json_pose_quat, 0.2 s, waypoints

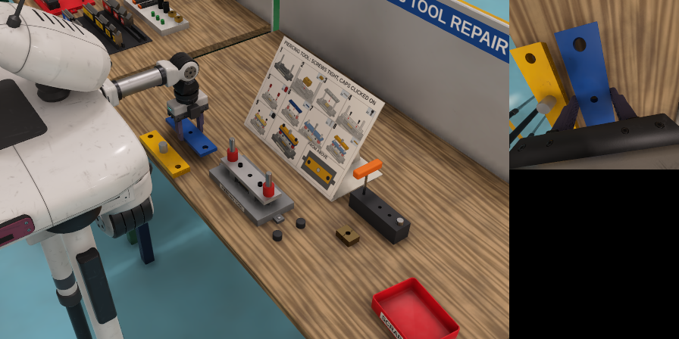R 613 402 48, 0 0 -100, 100 0 0, 56. Base. Camera -26 -871 1140, 42 62 -66, 82 -57 -1
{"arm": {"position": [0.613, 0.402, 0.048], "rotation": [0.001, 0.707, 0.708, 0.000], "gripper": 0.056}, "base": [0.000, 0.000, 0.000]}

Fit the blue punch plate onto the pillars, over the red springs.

{"arm": {"position": [0.613, 0.402, 0.055], "rotation": [0.001, 0.707, 0.708, 0.001], "gripper": 0.046}}
